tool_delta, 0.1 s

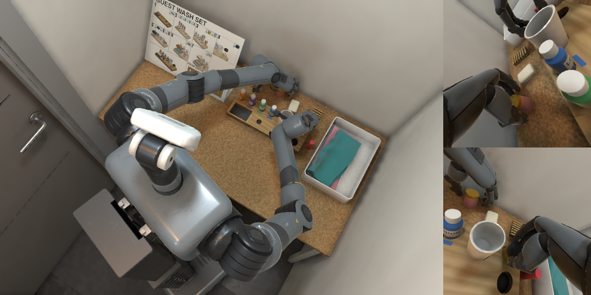R 322 1340 608, 0 100 1, 73 0 68, 34, tips 16 21 123, 26 71 125, 6 73 124, -14 65 121. L 261 1371 789, 7 97 24, -96 0 29, 50, tips 17 -14 124, 27 -80 125, 6 -80 124, -16 -80 121. Base. Camera 1408, 0 93 36, 100 0 0

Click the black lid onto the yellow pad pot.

R499500497501500500485t504531490i499482495m500488497r500500500 L500500500t500500500i500501500m500500500r500500500 B500500500
